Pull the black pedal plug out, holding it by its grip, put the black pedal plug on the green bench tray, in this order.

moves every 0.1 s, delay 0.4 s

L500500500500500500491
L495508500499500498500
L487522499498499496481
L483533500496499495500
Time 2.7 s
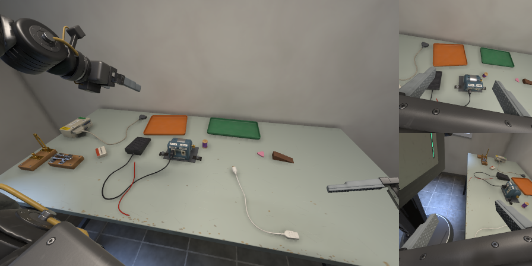C536 R562571281413547518500464593110e653577227 L439543371527560575595496470110e367510291

L483536501496499495500e483551510
L486534502496499495500e486547506
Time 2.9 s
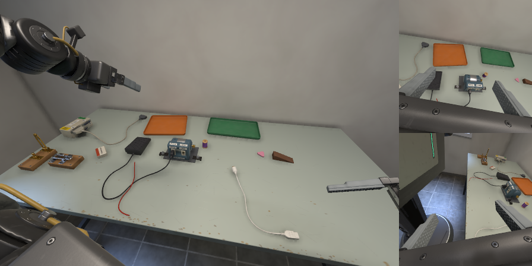C536 R562571281413547518500464593110e653577228 L437545371527560575595494470095e366512291

L490535501496499495491e489539500
L493539502495499495500e491520489
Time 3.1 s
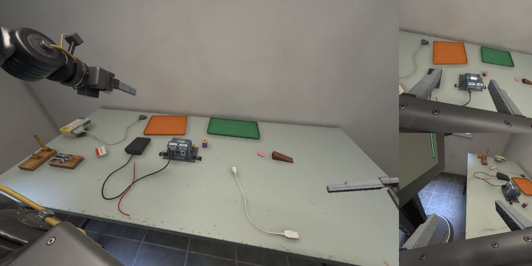C536 R562571281413547518500464593110e653577228 L435550370529561574595491470091e362522293

L493543504495499495490e492505481
L496549507494499495500e497503490
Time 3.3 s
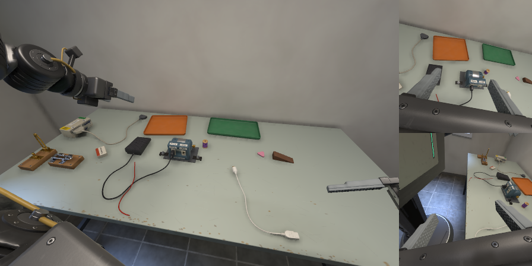C536 R563571281413547518500464593110e653577227 L432559371531562572595486471084e360532294

L504553511494499496491e500511506
L515555514494499497500e507523527
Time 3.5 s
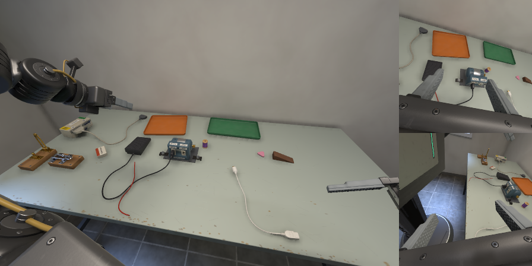C536 R562571281413547518500464593110e653577227 L431565371533563571594482472082e357537293

L525552515494498499490
L535546513495498502500
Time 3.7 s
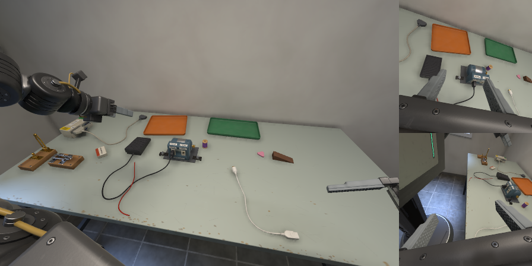C536 R562571281413547518500464593110e653577228 L430574373534564569594478473072e356537290

L541541511496498504491
L539531506498498506500
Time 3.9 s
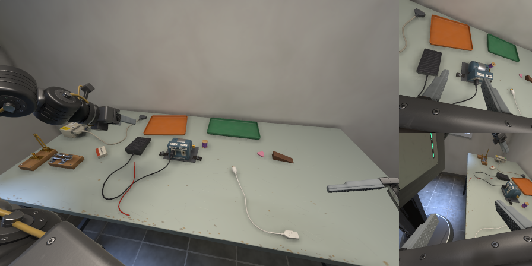C536 R563570281413547518500464593110e653577228 L432585375536566566593475475063e357541295

L533522502499498506500e541539550
L527515499500498506500e536513539
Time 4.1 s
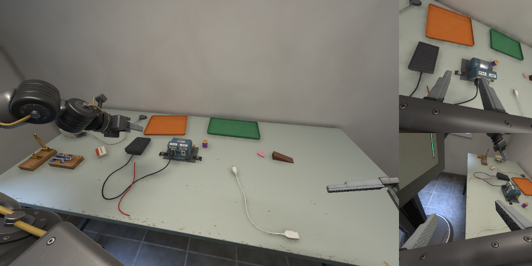C536 R562571281413547518500464593110e653577227 L438594378534569564594474477053e361551305

L525514497500498506500e533493534
L522514495500498507500e529477531
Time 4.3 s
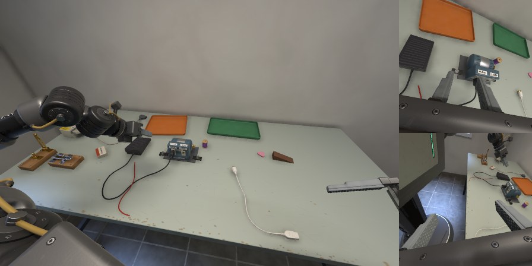C536 R562571281413547518500464593110e653577227 L448602380531572563595478479044e369563317

L519515492501498507497e530470528
L516516489501498507500e532466528
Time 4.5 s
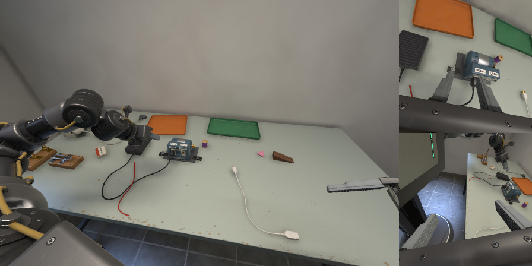C536 R562571281413547518500464593110e653577227 L452605380528573563596481480044e375566325

L514517487501498507500e539463528
L512518486501497507500e546458527
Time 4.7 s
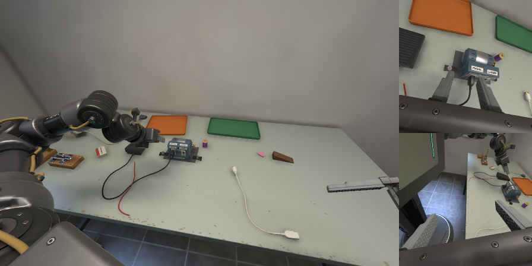C536 R562571281413547518500464593110e653577228 L457607379524574563597485481044e381563332

L508521485501497508500e556459527
L503517487501497507500e551468521
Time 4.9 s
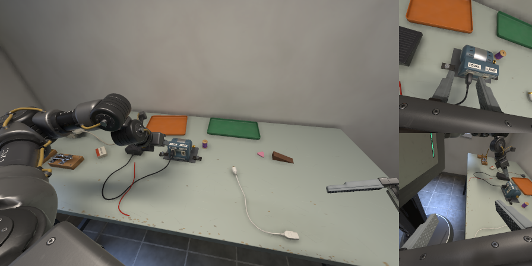C536 R562571281413547518500464593110e653577227 L460611377520574564598489482041e387556337

Le530482511
hold
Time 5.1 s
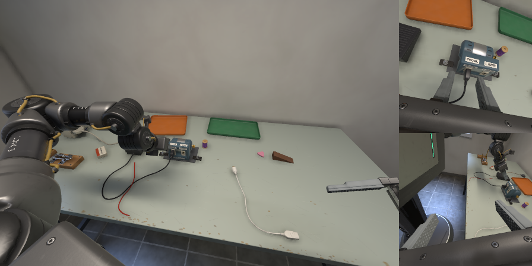C536 R562571281413547518500464593110e653577227 L463614375516574565598494483041e396549343

hold
L499501500
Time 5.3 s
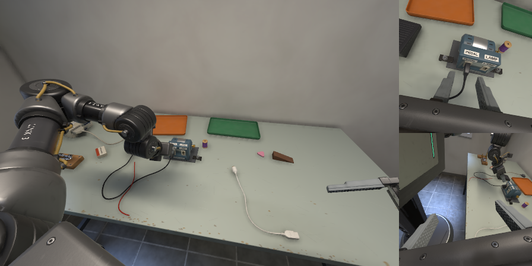C536 R562571281413547518500464593110e653577227 L464617372511574566599499485041e406542347

L501502501500500500495
L503509508500501501500e497501499
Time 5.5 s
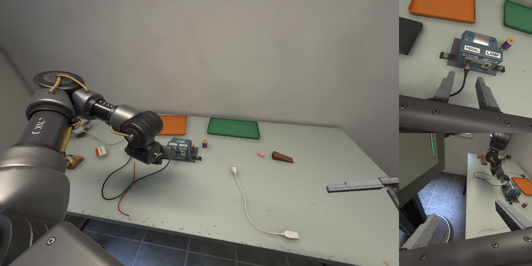C536 R562571281413547518500464593110e653577227 L464618372510574567599500486041e409540348

L505518515500501501488e494509499
L505523521e494516500
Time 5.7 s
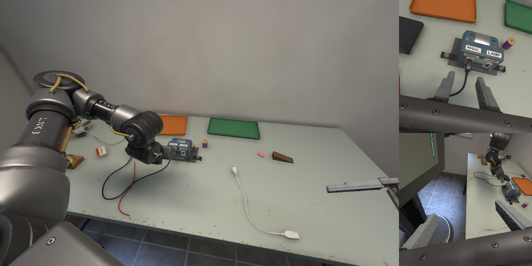C536 R563571281413547518500464593110e653577227 L464618372510574566599500486041e409540348

L505525522500501500495e492521500
L505522520
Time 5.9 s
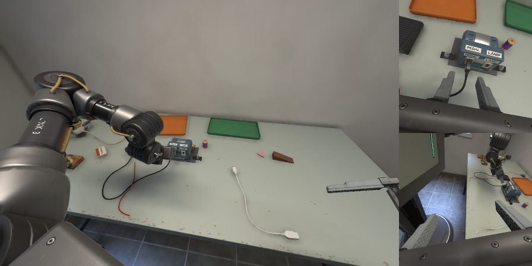C536 R562571281413547518500464593110e653577227 L464619373510574566599500486036e409541348

L504518516
L503510509
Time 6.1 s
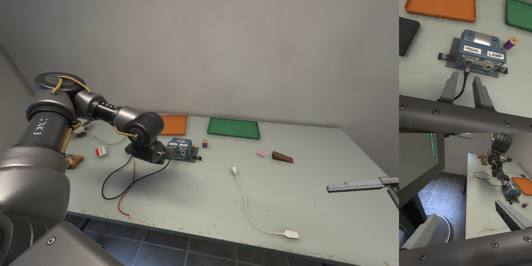C536 R562571281413547518500464593110e653577228 L465624377509574566599501485029e408543348

hold
L500500500
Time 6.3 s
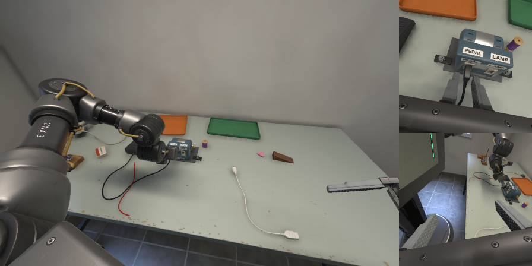C536 R562571281413547518500464593110e653577227 L466629381509574566599501485024e407547348

L499500500500500500476
L500500500
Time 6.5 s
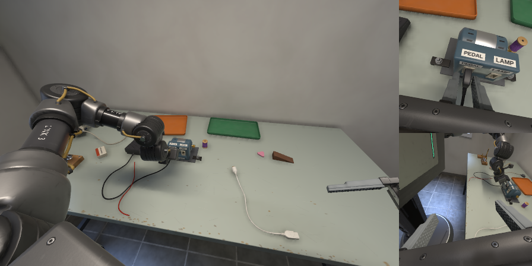C536 R562571281413547518500464593110e653577227 L467631383510574566599501485024e406549348

hold
hold
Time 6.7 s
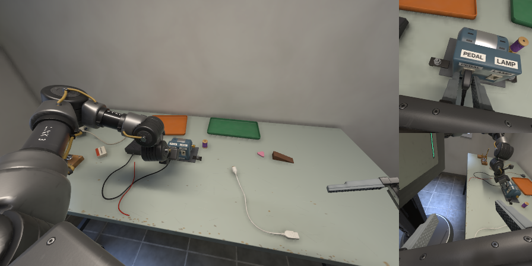C536 R562571281413547518500464593110e653577227 L467631383510574566599501484024e406550348

hold
hold
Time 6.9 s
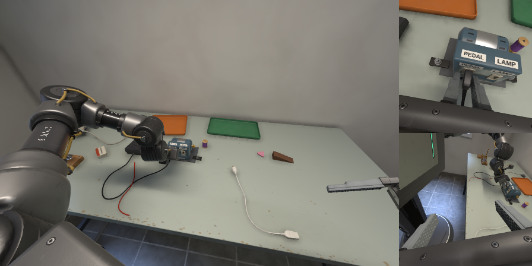C536 R562571281413547518500464593110e653577228 L467631383510574566599501484013e406550348

L499500495
L498500490
L497500484
L495499480
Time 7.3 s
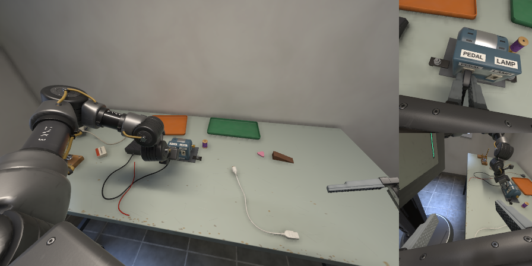C536 R562571281413547518500464593110e653577227 L467631383510574566599501484012e406550348

L490496478
L483492484
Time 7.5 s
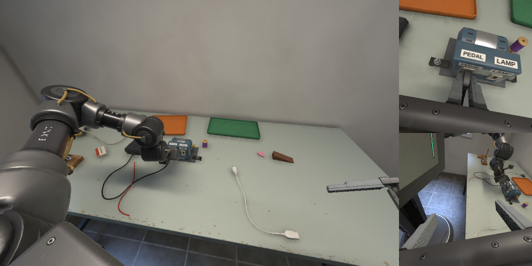C536 R562571281413547518500465594110e653577227 L467631382510574567599501485012e406550348

L472486495
L462479506
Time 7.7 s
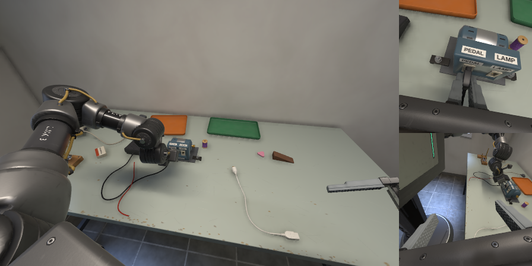C536 R562571281413547518500464593110e653577227 L466631379510574566599501484012e406549348

L456475512
L456474512
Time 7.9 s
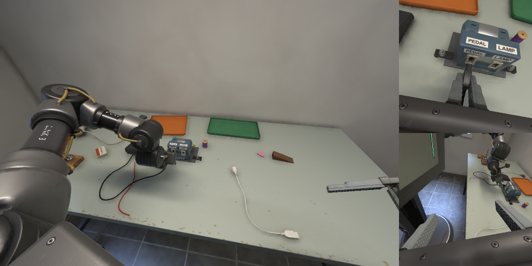C536 R562571281413547518500464593110e653577228 L463630376510574566599501484012e404549348

L462477512
L470482510
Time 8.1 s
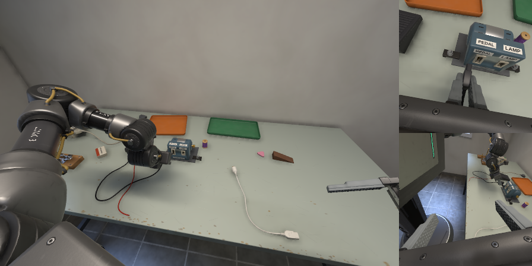C536 R562571281413546518500464593110e653577227 L454625377510574566599501485012e394548341

L483490506
L493496502
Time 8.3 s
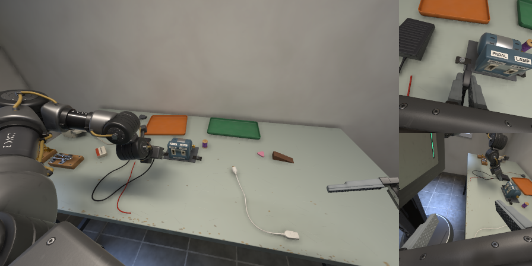C536 R563570281413547518500464593110e653577228 L448621379510574566599501485012e382549333

hold
hold
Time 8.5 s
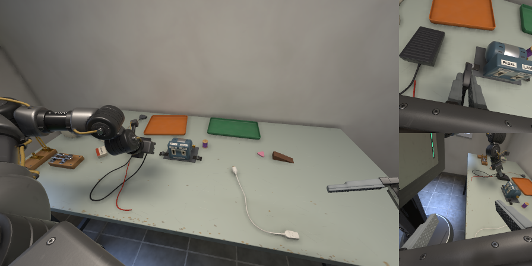C536 R563570281413547518500464593110e653577228 L441617380510574566599500484012e375550326

B501500500
B510500500
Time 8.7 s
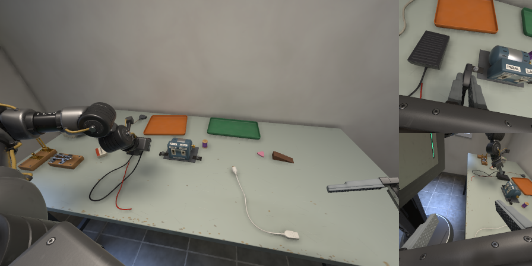C536 R563570281413547518500464593110e653577228 L439616381510574566599500484012e373551324

B525500500
B538500500
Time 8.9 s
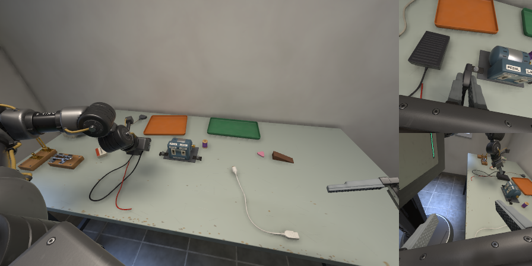C536 R562571281413547518500464593110e653577227 L439616381510574566599501484012e373551324

B543500500
B537500500
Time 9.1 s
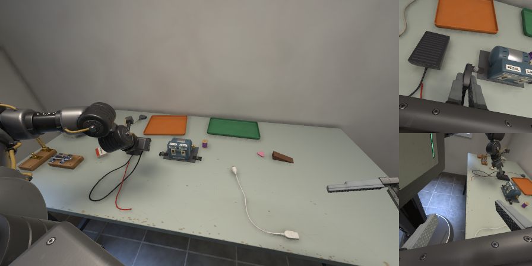C536 R563570281413547518500464593110e654577229 L440616381510574566599501484012e374551325

B523500500
hold
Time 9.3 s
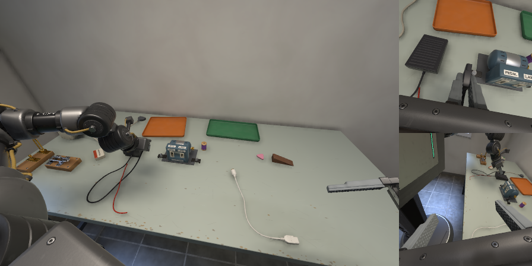C536 R562570281413547518500464593110e652577225 L440616381510574566599501484012e372551322

hold
hold
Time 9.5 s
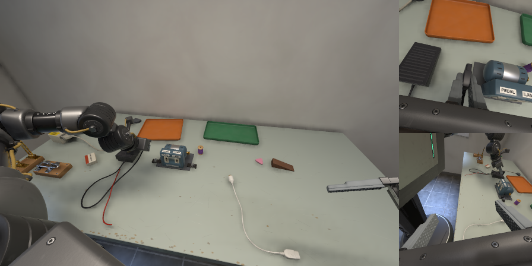C537 R562571280413546518500465594110e652577226 L439617380510575566599501485012e373550322

hold
hold
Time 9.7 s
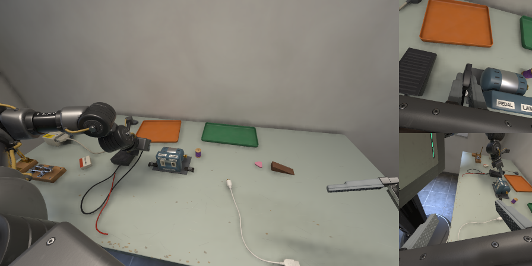C537 R562571281413547517500465594110e653577227 L439617381510575566599501485012e373550323

hold
hold
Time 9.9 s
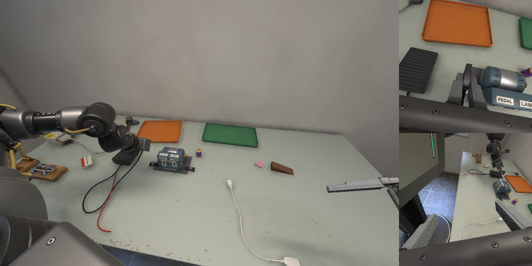C536 R563570281413547518500464593110e654577228 L440616381510574566599500485012e374551325

L505498513501501500500
L511498530501502500500
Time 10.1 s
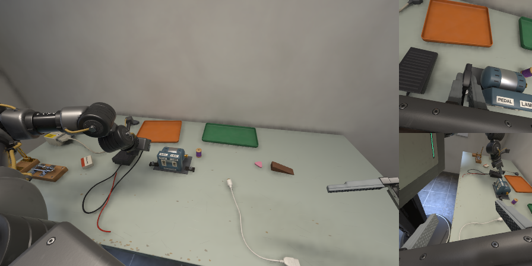C536 R562571281413547518500465594110e653577227 L439616381510574566599501485012e373550323

L519499545501503500500
L524498550501503499500
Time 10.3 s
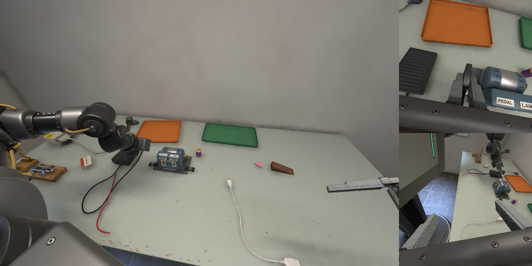C536 R562571281413547518500464593110e653577228 L439616381510574566599501485012e373551324

L530498551502504499500e529494525
L534498551502504499500
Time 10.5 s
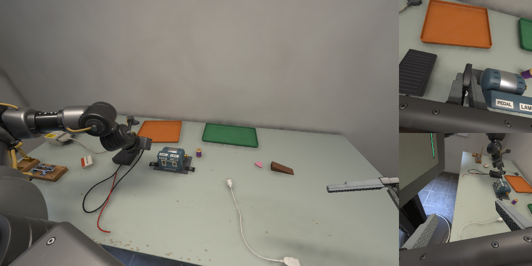C536 R562571281413547518500464593110e653577228 L442616389511574566599501483012e375550326

L539498549503505499500
L542500544502505499500
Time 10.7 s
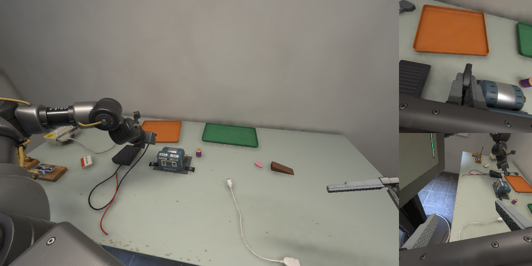C536 R562571281413547518500464593110e653577227 L446616396512574566598501481012e380550330

L547501540503505499500
L550501536503505499500
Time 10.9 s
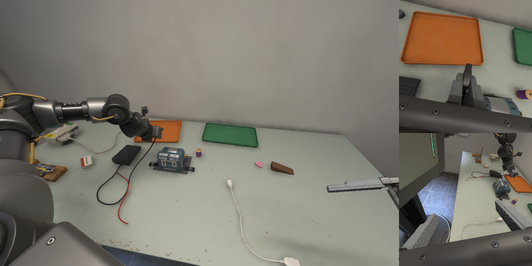C536 R562570281413547518500464593110e653577228 L454615409515573567598500478012e387548336

L554502531503505499500e550501524
L556503526502505499500
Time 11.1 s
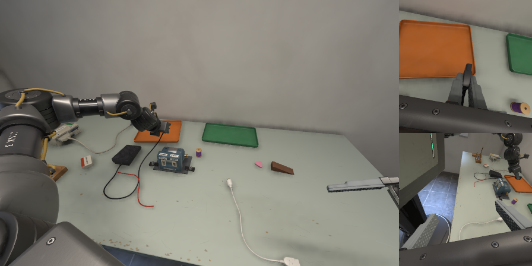C536 R562570281413547518500464593110e653577228 L460616415517572567597500475012e394548342

L558503520502505499500
L559505516502504499500
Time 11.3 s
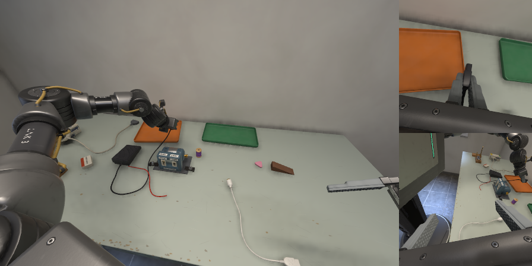C536 R562570281413547518500464593110e653577228 L469616423520571568596500472012e403549347

L560505513503504499500
L561505512502504500500
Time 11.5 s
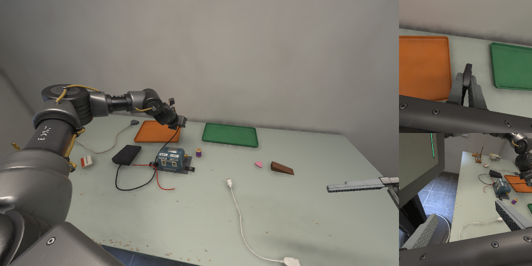C536 R562571281413547518500464593110e653577227 L480617428522570568595500469012e413549351

L561505511502505499500
L561506510502504499500
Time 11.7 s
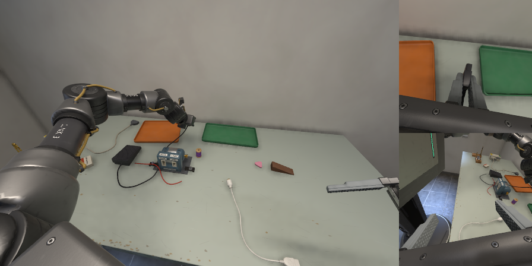C536 R562571281413547518500464593110e653577227 L494618433525569568594499466012e423551354

L559512509502504499500
L555519508502503500500
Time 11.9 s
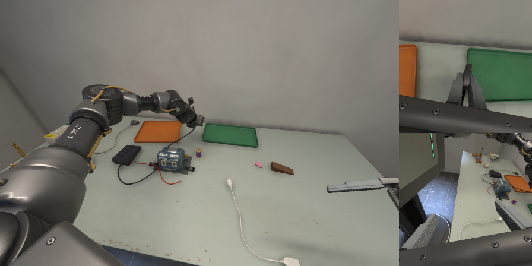C536 R562571281413547518500464593110e653577227 L506619435527568568593500463012e434553356

L540531505502502500500
L524539501
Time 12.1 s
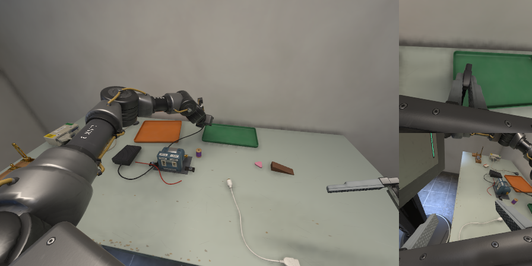C536 R562571281413547518500464593110e653577227 L518620438530567568592500460012e444555357

L509536499
L501527499
